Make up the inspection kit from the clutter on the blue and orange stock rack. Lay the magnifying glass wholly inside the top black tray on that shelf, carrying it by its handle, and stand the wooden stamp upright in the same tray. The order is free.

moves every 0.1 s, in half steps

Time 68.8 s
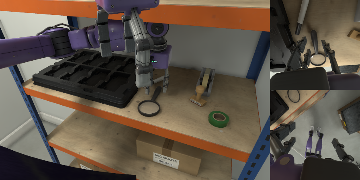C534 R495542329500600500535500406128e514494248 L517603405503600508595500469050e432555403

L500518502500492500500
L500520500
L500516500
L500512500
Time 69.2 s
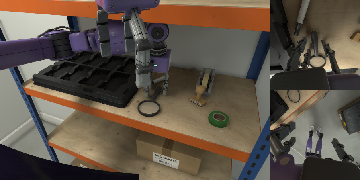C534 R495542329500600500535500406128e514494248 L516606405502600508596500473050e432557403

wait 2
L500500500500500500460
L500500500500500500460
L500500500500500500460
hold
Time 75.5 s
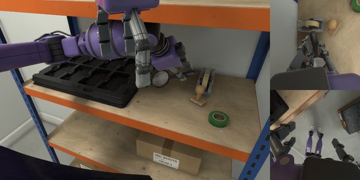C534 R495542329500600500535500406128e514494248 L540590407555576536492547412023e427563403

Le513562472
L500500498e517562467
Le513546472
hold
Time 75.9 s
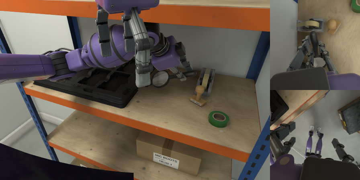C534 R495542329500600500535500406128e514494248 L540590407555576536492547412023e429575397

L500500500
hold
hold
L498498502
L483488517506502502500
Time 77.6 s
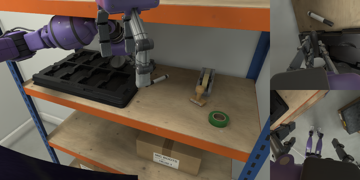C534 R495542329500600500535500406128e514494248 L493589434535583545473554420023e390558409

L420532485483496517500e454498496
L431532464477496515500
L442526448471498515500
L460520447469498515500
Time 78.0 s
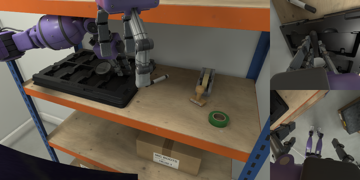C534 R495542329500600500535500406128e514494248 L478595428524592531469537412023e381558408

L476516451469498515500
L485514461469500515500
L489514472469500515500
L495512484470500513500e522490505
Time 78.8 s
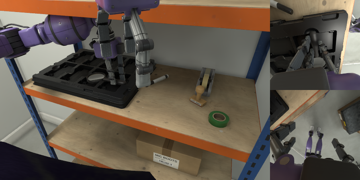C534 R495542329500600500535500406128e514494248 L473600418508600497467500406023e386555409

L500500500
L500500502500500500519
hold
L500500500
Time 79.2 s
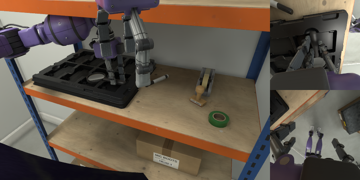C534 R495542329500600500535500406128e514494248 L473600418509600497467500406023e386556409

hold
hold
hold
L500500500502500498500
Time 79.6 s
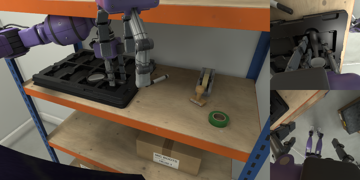C534 R495542329500600500535500406128e514494248 L473600418508600497467500406042e386556409

L500498502514500492500
L500498502526500489500
L500494502530500487500
L502492500526500487500
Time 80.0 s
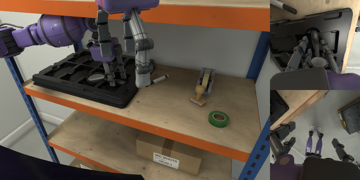C534 R495542329500600500535500406128e514494248 L473599419516598513467518407042e381555409

L502494500516500493500
hold
hold
hold
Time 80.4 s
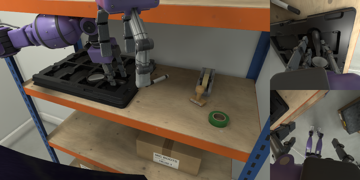C534 R495542329500600500535500406128e514494248 L474598419519596520468525409042e379554408

L508494494490500488518
L522488489481500475500
L539482485479502469500
L557476482481502467500
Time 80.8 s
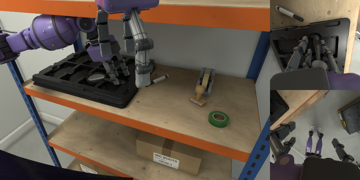C534 R495542329500600500535500406128e514494248 L478596417533594510471520406044e377561407

L569476476483500471500
L575478472485498473500
L579482471485498475500
L581484471487498478500
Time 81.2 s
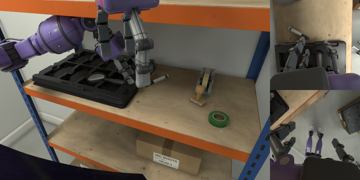C534 R495542329500600500535500406128e514494248 L494591411552586499475514404060e384568406

L585484469489498480500
L585484467489496482500
L585484467489496484500
L585484467489496484500
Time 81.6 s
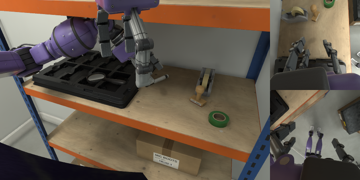C534 R495542329500600500535500406128e514494248 L513588404563577493479508403060e397573405

L583486469490496486500e569530482
L579486469490496486500e565526480
L575486469492496488500
L569488470492496490500
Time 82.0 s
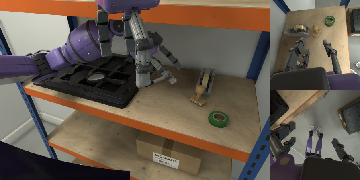C534 R495542329500600500535500406128e514494248 L531584397570570489482503402060e411577401

L559490474494498492500
L547492482496498492500
L526496491
L508500496498498498500
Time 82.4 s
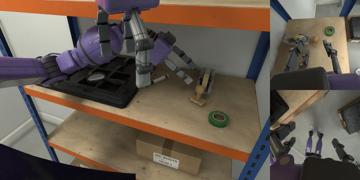C534 R495542329500600500535500406128e514494248 L541583393574566487483500401060e419579398

hold
hold
L516514497
L534530493
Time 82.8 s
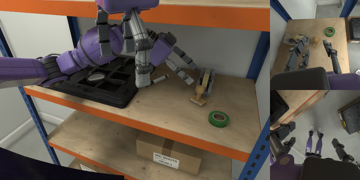C534 R495542329500600500535500406128e514494248 L541583393574566488484500401060e421580398

L546540492
L548542492
L540536493
L528528495
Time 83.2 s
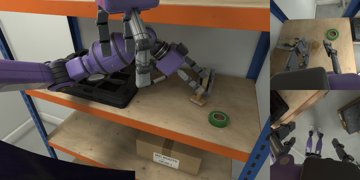C534 R495542329500600500535500406128e514494248 L552592391574566487484499401060e428582393

L518516497
L512510498
hold
hold
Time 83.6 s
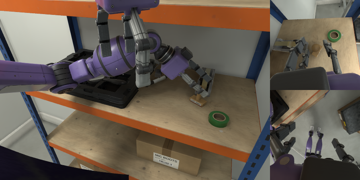C534 R495542329500600500535500406128e514494248 L555595391574566487484499401060e430583392

L500500500500500500461
L500500500
hold
hold
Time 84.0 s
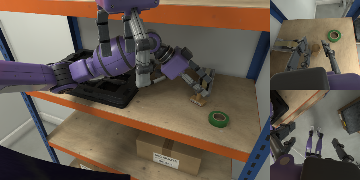C534 R495542329500600500535500406128e514494248 L555595391574566487484499401041e430583392

hold
hold
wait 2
L500498500500500500491
L500492500
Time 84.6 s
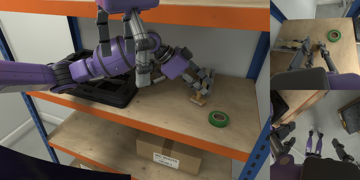C534 R495542329500600500535500406128e514494248 L555595391574566487484499401027e430583392

L500482500
L500472500
L500466500
L500476502
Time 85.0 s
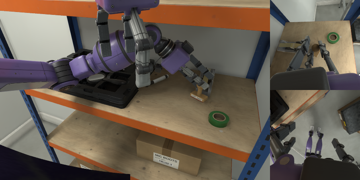C534 R495542329500600500535500406128e514494248 L555589391574566488484500401026e431581393

hold
L500500500
hold
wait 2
L485498516500502500500
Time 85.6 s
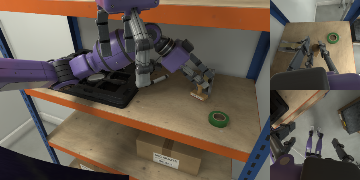C534 R495542329500600500535500406128e514494248 L555588391574566487483499401026e432580393

L471496535500504502500
L460492549498506502500
L454490554498508502500
L446488560500508502500
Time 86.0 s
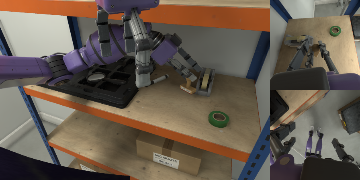C534 R495542329500600500535500406128e514494248 L545586402573567483479499402026e425578397

L442488566500508502500
L438488570500510502500
L436488570500510502500
L434488570500508500500
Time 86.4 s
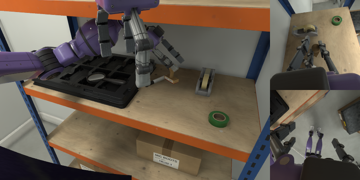C534 R495542329500600500535500406128e514494248 L531584417571567478472498404026e416574402

L432488570500508500500
L432488570500508500500
L430490568500508500500
L430492568500508500500
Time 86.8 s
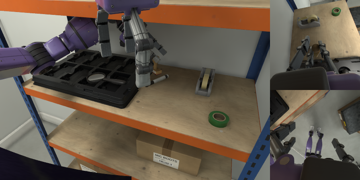C534 R495542329500600500535500406128e514494248 L516581432570567474466498406026e407570405

L430490566500508500500
L430494562500508498500
L432496558502506498500
L434502554502506498500
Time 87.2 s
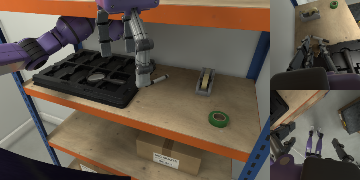C534 R495542329500600500535500406128e514494248 L500580445569566470461500408026e401566407

L440502550
L449510540500504500500
L459516531
L477524517500502500500
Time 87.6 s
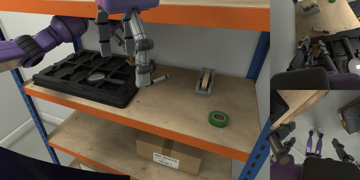C534 R495542329500600500535500406128e514494248 L491582453569565468458500409026e398563408

L494530506
L502530500
L500524500
L498516500
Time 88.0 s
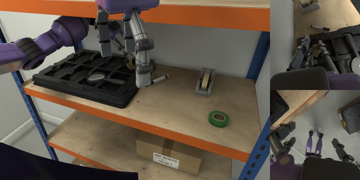C534 R495542329500600500535500406128e514494248 L490588454569565468458500409026e398566407

L500510500
hold
hold
hold
L500500500500500498533
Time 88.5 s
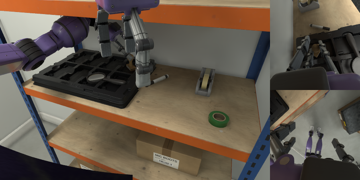C534 R495542329500600500535500406128e514494248 L490589454569565468458500409026e398566407

hold
hold
hold
hold
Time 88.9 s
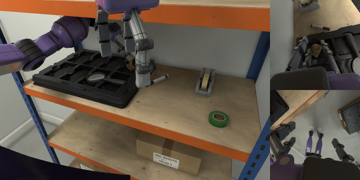C534 R495542329500600500535500406128e514494248 L490589454569565468458500409051e398567407

hold
hold
hold
L494494502
L482482507
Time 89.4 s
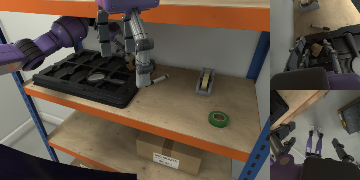C534 R495542329500600500535500406128e514494248 L489588454569564468458500409060e398566407

L467468515
L455458521
L445456514498502500500
L440464494496506500500
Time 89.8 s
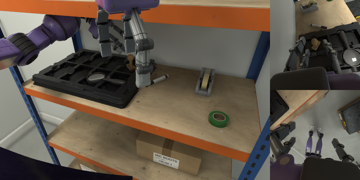C534 R495542329500600500535500406128e514494248 L478580457569564467457500410060e393562408

L441474478492508500500
L445480472490508498500
L461488477494508498500
hold
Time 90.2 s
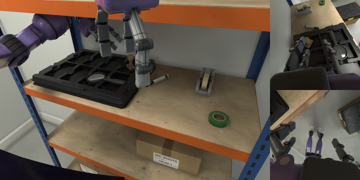C534 R495542329500600500535500406128e514494248 L468576452568562461453497412060e385562407

L498500496498502500500
hold
L500500500
hold
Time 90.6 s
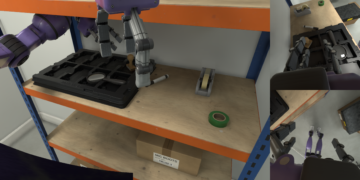C534 R495542329500600500535500406128e514494248 L468576452568561460452496412060e385562407

hold
hold
hold
hold
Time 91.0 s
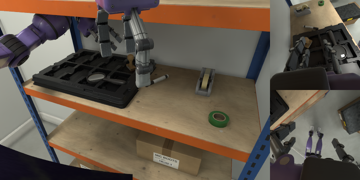C534 R495542329500600500535500406128e514494248 L468576452568561460452496412060e385562407

hold
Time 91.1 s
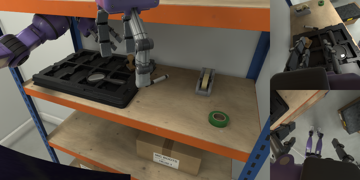C534 R495542329500600500535500406128e514494248 L468576452568561460452496412060e385562407

hold
hold
hold
hold
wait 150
done
